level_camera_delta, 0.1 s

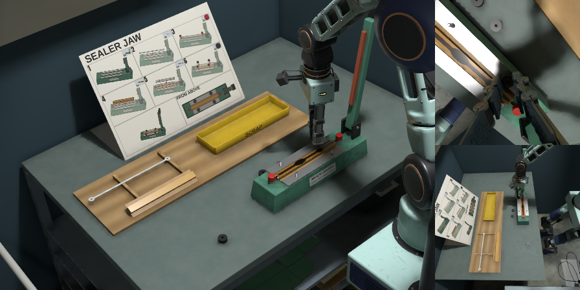R 167 1057 1379, 0 100 1, -17 -1 99, 19. Base. Camera 1151, -5 61 79, 100 8 0

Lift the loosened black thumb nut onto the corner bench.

R500500500500498500490 B500500500
